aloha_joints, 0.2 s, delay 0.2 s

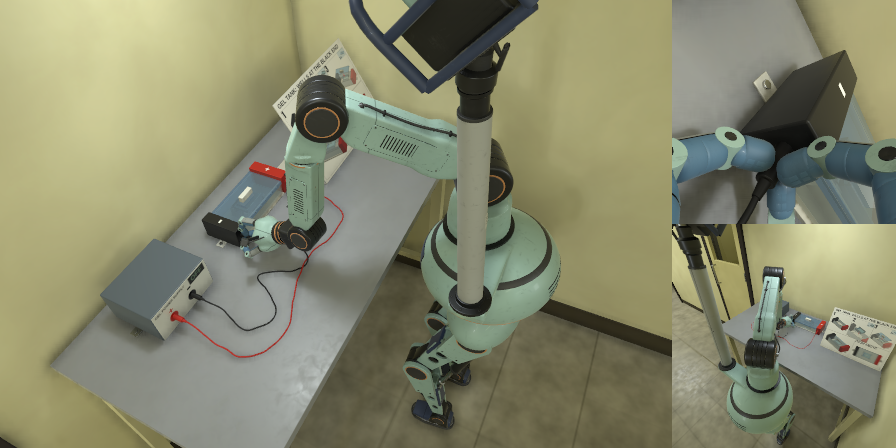R joints -29 49 120 31 -59 53, 556 200 42, 89 0 -46, 24 -86 45, 7, tips 0 -15 132, 4 2 125, -13 6 132. Torso joints 310. Base. Camera -191 844 1078, 38 -56 -74, -88 -47 -9
[-0.506, 0.863, 2.094, 0.548, -1.021, 0.933, 0.05, 0.000, -0.015, 0.132, 0.004, 0.002, 0.125, -0.013, 0.006, 0.132, 0.310, 0.000, 0.000, 0.000]

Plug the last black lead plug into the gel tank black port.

[-0.518, 0.843, 2.127, 0.558, -1.027, 0.939, 0.33, 0.000, -0.034, 0.133, 0.026, 0.015, 0.131, -0.029, 0.015, 0.132, 0.310, 0.000, 0.000, 0.000]
